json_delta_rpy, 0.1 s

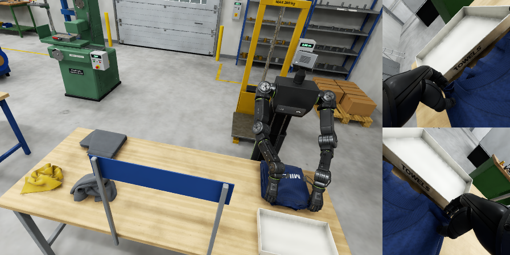R 662 -94 79, -18 0 -98, 98 0 -18, 25, tips 13 20 105, 18 58 105, 3 58 105, -11 59 103, -23 60 92. L 662 128 80, -18 0 -98, -98 0 18, 24, tips 13 -21 104, 18 -58 105, 3 -58 105, -11 -58 102, -23 -60 92. Base. Camera 1571 -473 1155, -80 -13 -58, -21 98 7

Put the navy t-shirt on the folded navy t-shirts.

{"right": {"position": {"x": 4.9, "y": -0.1, "z": 0.7}, "rotation": {"roll": 0.0, "pitch": -2.9, "yaw": -0.5}}, "left": {"position": {"x": 4.6, "y": 0.1, "z": 0.6}, "rotation": {"roll": 0.3, "pitch": -2.8, "yaw": 0.0}}}
